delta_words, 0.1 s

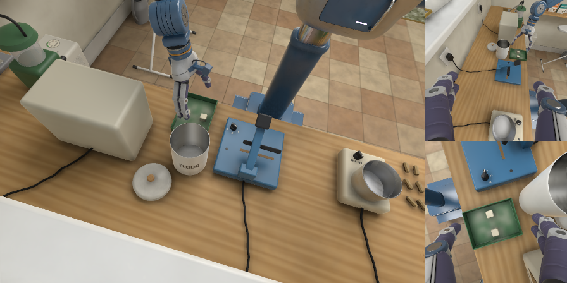R -1 544 430, 27 95 -18, -49 -2 -87, 124, tips 0 -71 145, 12 70 147, -12 70 147. L 410 264 159, -73 67 12, 15 -2 99, 126, tips 0 75 145, 12 -74 147, -12 -74 147. Camera 667, 8 88 46, 100 -9 0

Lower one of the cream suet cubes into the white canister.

R right 16 down 29 away 4 tipaway 2 ccw 8 tipleft 5 close 1t500500500i500501500m500500500 L near 1 tipaway 0
